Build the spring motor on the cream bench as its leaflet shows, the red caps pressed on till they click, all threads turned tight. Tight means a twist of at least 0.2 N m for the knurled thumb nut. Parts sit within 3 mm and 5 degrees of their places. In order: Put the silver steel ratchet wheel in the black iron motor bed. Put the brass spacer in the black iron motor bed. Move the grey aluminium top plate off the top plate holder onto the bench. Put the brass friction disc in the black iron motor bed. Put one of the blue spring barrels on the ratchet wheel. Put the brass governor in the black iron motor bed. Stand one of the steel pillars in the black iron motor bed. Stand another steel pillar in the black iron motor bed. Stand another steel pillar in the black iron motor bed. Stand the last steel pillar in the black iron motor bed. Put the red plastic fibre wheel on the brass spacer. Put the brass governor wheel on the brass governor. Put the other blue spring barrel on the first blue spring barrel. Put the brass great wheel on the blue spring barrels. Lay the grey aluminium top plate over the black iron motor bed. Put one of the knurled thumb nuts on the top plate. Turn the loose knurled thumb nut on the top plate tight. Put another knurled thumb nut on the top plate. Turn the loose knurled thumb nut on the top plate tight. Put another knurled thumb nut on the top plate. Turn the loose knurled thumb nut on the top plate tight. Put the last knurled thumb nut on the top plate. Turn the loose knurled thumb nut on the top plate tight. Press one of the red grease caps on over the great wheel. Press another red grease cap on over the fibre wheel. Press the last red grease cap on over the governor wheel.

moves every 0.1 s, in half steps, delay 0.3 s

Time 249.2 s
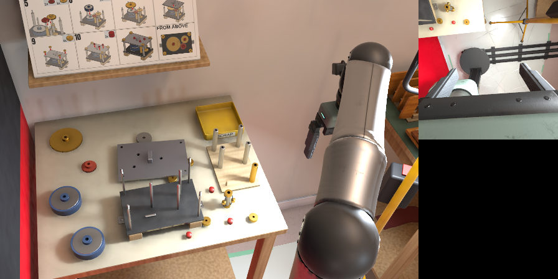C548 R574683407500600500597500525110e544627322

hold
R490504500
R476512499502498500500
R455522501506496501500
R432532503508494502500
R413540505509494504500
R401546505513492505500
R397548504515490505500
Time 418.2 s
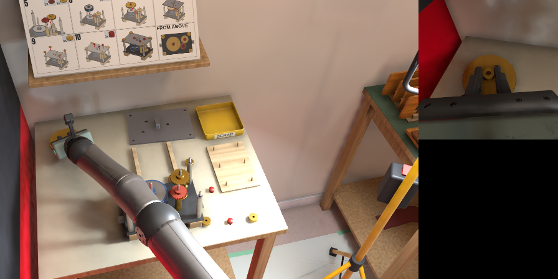C548 R399773490453553571584500555021e482719380

R534500460498538500500e441478429
R532498461500534500500e453484438
R527498465502526500500
R520498473500516500500
R512498480
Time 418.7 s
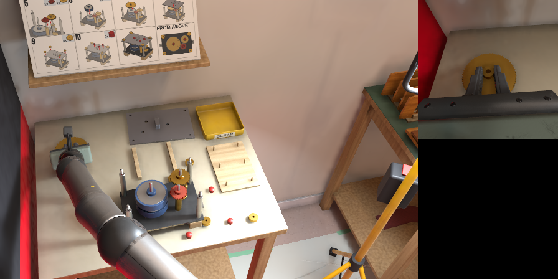C548 R407773479477553581596500527020e466707363

R506498489
hold
hold
hold
hold
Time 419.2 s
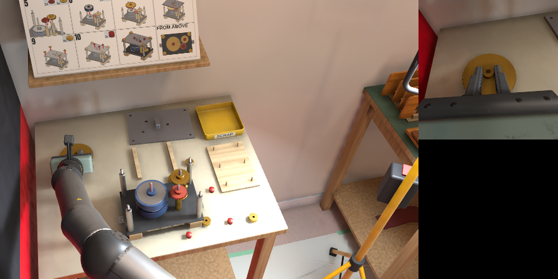C548 R411773474485553583598500518020e460704354

hold
hold
R500496500
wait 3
R500498500502500500514
hold
R498498498
hold
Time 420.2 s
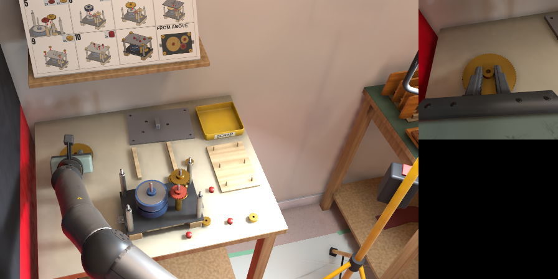C548 R411773474485554583598500518020e460703354

hold
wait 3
R502502500
hold
R500502500
hold
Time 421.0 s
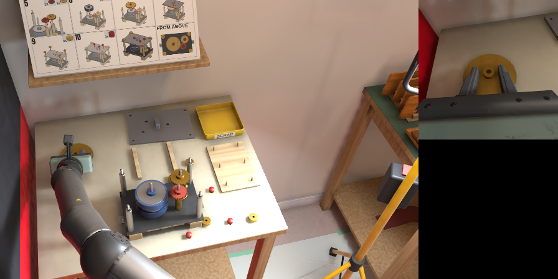C548 R411773474485553584598500518034e460704353

hold
R500488500498498500500
R500478500492496498500
R500478502480490496500
R496480501469482492500e576446578
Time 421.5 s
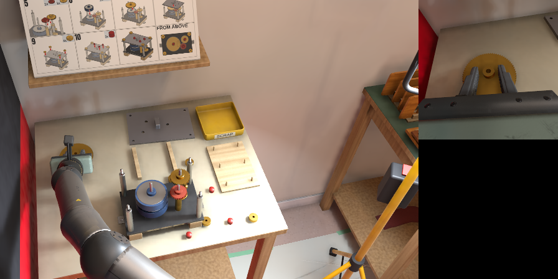C548 R411773474485553583598500518034e460704353

R496478501465478491500e585464584
R494478499465476491500e577492576
R496478501469480490500
R498482500477484491500
R500498500487490495500
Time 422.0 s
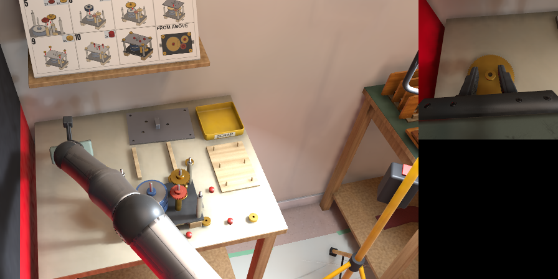C548 R410767474479572566595499531034e474693368

R502508502494496499500
R500510500
hold
hold
hold
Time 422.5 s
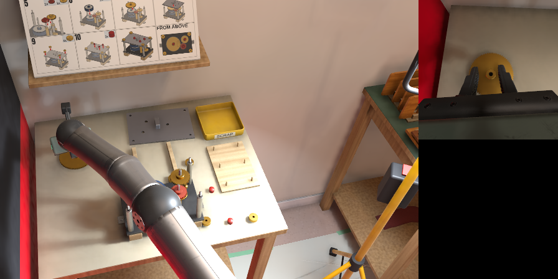C548 R410766474477582553591500541034e482698377

R502510502
R504522503
R504530503
R504530503
R502526502
R500516502
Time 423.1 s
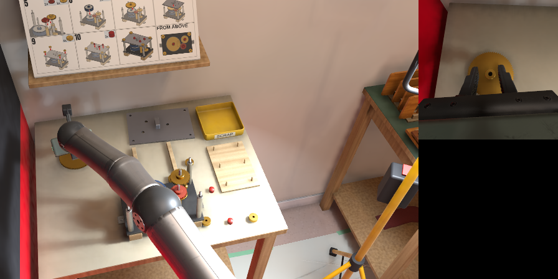C548 R410768474477582553591500541034e482699377

R500508500
hold
hold
R500500500498500500466
hold
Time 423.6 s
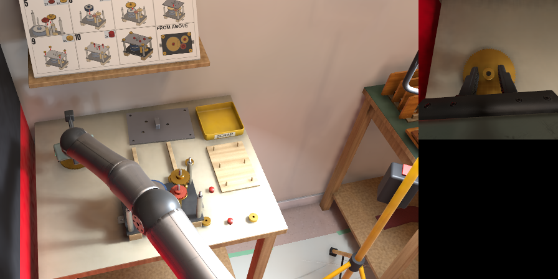C548 R410774475477582553591500541034e482702378

R500500500500500500500
hold
hold
hold
R500482498
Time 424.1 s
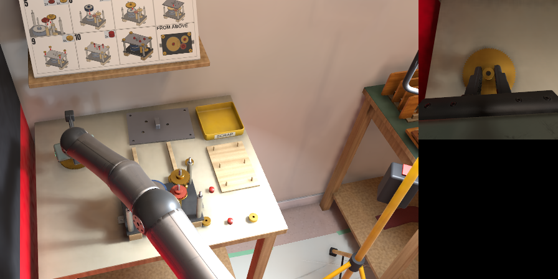C548 R410774475477582552591500541021e482703378

R503458496500502500500
R510424492502506500500
R522402484500508500500
R539396469500508500500
R557404458500510500500
R570414444500512500500
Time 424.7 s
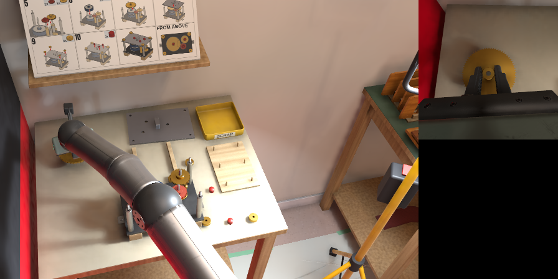C548 R412763473478582553592500538021e482696376

R580428436500514500500
R587442431500516500500
R590452428500516500500
R592458426498514500500
R592458426498514500500
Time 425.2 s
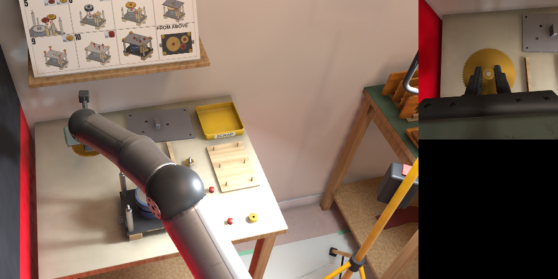C548 R430740459484582555596500528021e492663363

R594462427500514498500
R592466426500512498500
R587478430500512500500
R580492436500510500500
R560514453498506498500
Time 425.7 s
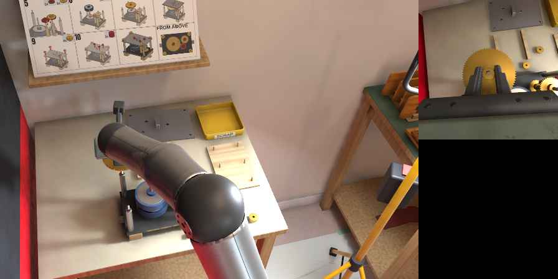C548 R453730441491582557599500516021e505641341

R541530469498504500500
R519532485500504500500e502500500
R505524493
R500512498
hold
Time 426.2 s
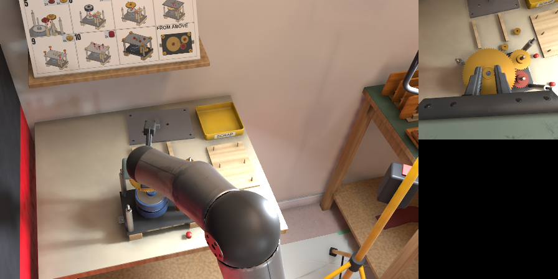C548 R473731426495582557600500508021e515633328

hold
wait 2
R500500498
R500504498
R500506498
R500508500
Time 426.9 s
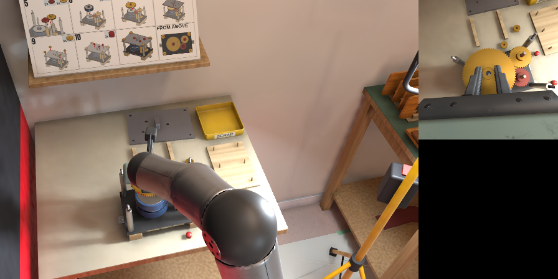C548 R473734426496582557600500507021e514633329

R500508500
R500508500
R500508498
R500508498
R500508500
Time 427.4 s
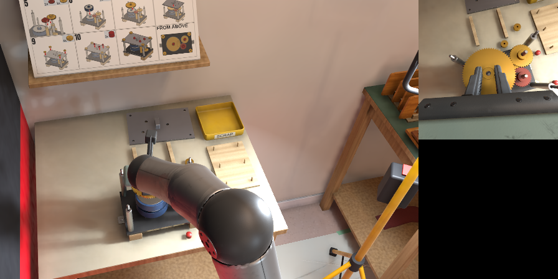C548 R473736425496582557600500507021e513634330

R500508500
R500508498
R500508498
R500510500
R500510500
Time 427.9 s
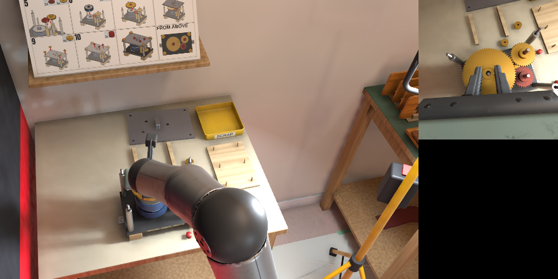C548 R473739425496582557600500507021e511634331

R500508500
R500506500
R500508500
R500508498
R500508498
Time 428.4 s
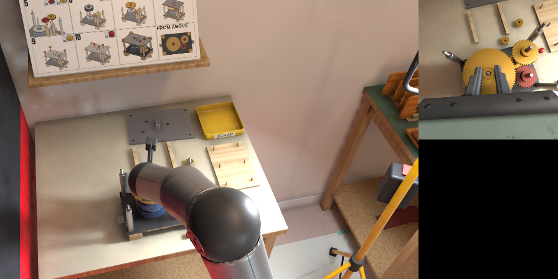C548 R473742425496582557600500507021e509635332

R500508500
R500506500
hold
hold
R500502500500500500510
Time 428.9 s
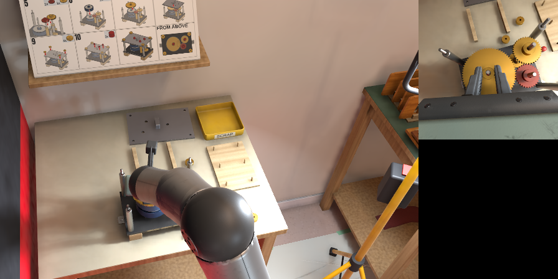C548 R473745425496582557600500507021e507636332

R500502500500500500508
hold
hold
hold
hold
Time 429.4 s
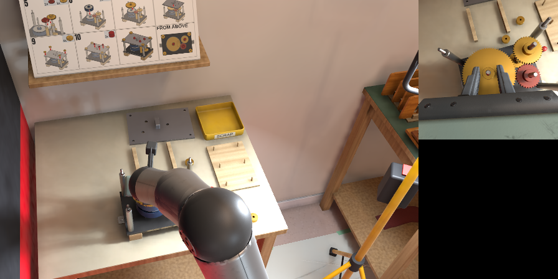C548 R473746425496582557600500507029e506637332

R500484500
R500466500
R502460500
R499466506
R499486526500498500500
R499506549500498500497
R497520577500498500500
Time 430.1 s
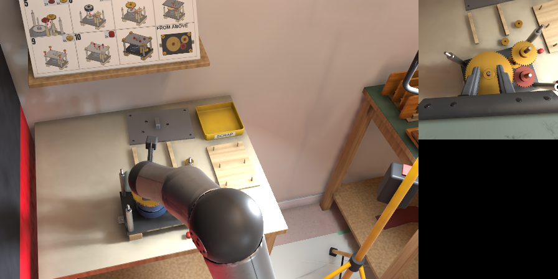C548 R473740425496582557600500507029e511635331

R497524597500496500500
R497528607500496500500
R496528611500494500500
R496530613500494500500
R498530614502494500500
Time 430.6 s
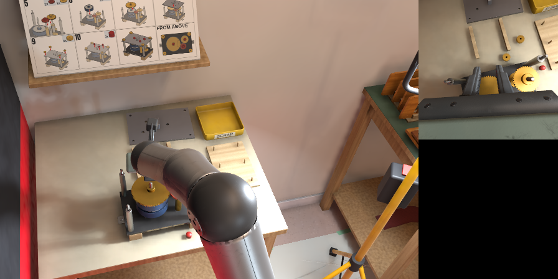C548 R472741442495582557600500509026e509640343

R496528611502494500500
R496528613502494500500
R496530613502494500500
R494530611502494502500
R496528601
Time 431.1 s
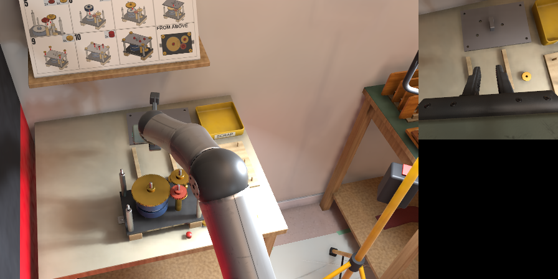C548 R471749473492582556599499514026e510657368

R496530591502496500500
R496528573
R497526555
R498522530502498500500
R498522510
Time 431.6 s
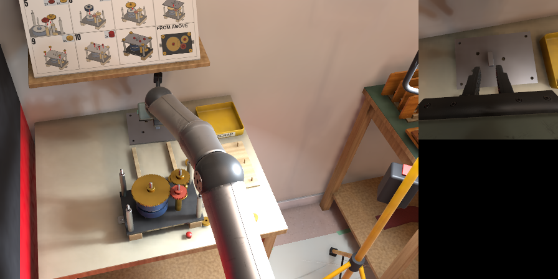C548 R470757502489582556598500519026e512686389

R500512502
hold
hold
hold
R500514500
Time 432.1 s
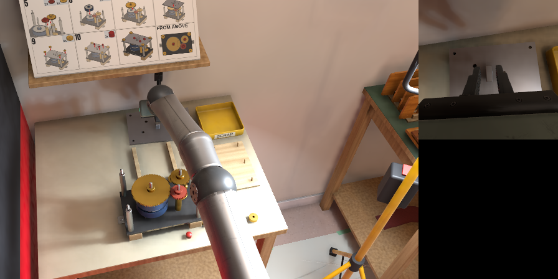C548 R470763509488582556598500520026e511702393

R500528500
R500538500
R500536500
R500530500
R500522500
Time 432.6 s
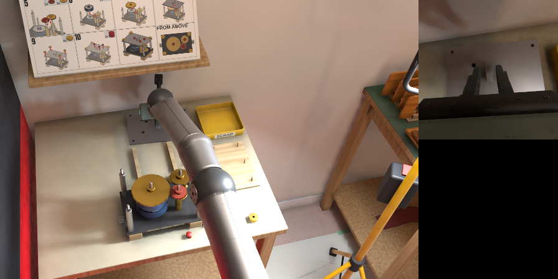C548 R470767509488582556598500520026e511703394

R498512500
hold
hold
R500498500500500500474
hold
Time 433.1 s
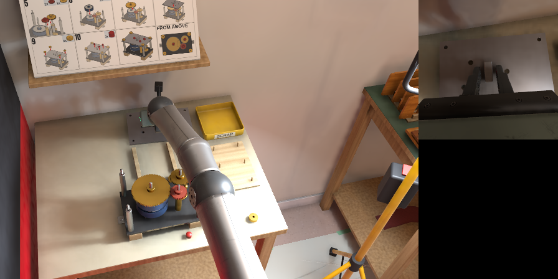C548 R470774509489582556598500520026e510707394

R500500500
hold
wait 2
R496486501500492500500
R490470498500480500500
R491446486502462500500
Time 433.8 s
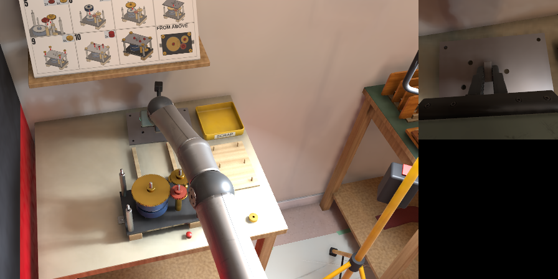C548 R470773509489582556598500520014e510707394

R492428468504444501500
R496418448504434503500e598416499
R501418433502430502500
R505416422502428502500
R507418414502428502500
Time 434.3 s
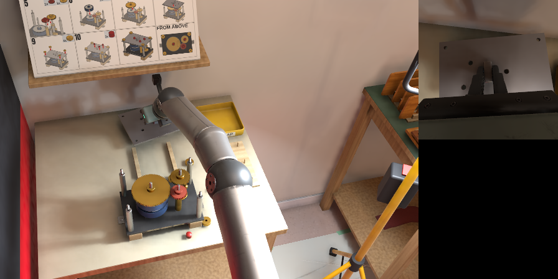C548 R468762504470581550585500552014e519697394

R511422411502428502500
R513428411501426504500
R513442415500426502500
R510458420500428500500
R509472422500428500500
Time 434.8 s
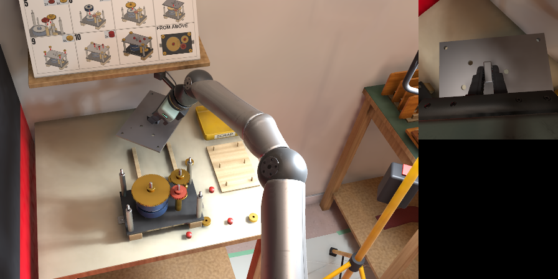C548 R470741482443580519532500595014e544682392

R511480425498428500500
R512486429498428500500
R510492431500428500500
R513494433500428500500
R513496435500426498500
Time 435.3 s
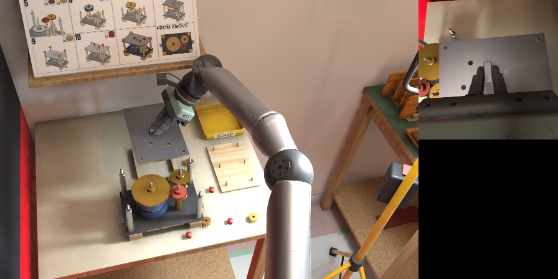C548 R473732460444580478463500593014e548684392

R512500437500428498500
R514500438500428498500e475508501
R516500440500428500500e478500500
R515500444500430500500e483490495
R512498447500434498500
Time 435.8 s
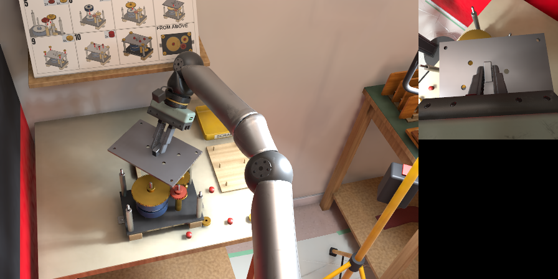C548 R477731442473581448412500547014e539688394

R513498456500442498500
R509498465500454500500
R507500473500466502500
R505504485500480500500
R503510494500492500500
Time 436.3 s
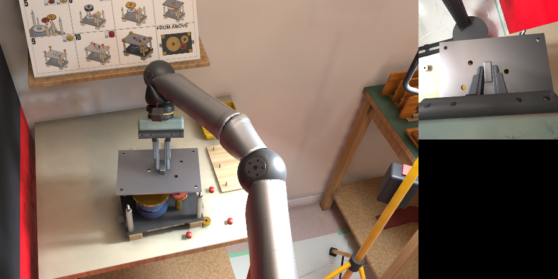C548 R481732429508582443401500487014e535685393

R500506498
hold
hold
R500498500
hold
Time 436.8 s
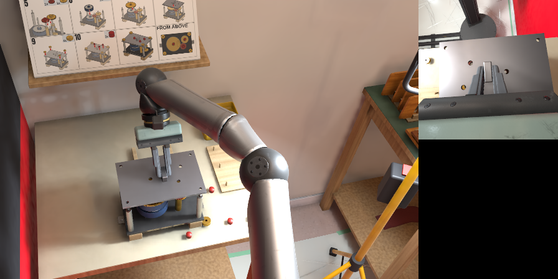C548 R482734426515582445403500474014e535684392

R500502498
R500506498
R500506500
R500506500
R500506500
R500506500
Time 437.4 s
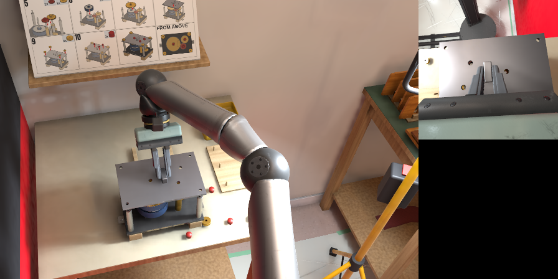C548 R482735425515582445403500474014e536684392

R500506500
R500506500
R500506500
R500506500
R500506500
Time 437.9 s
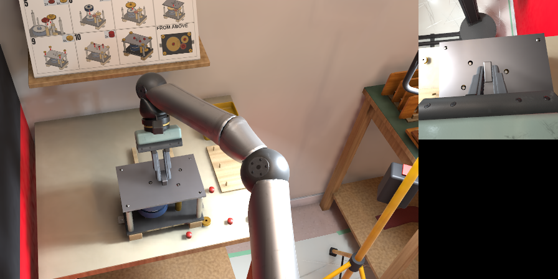C548 R482737425515582445403500474014e536685393

R500508500
R500508500
R500496500
hold
hold
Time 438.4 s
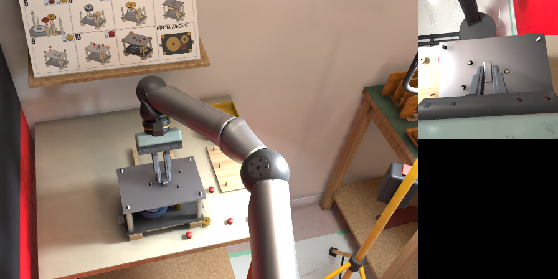C548 R482739425515582444403500474014e536686393

hold
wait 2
R500498502
R500500502
R498500500
hold
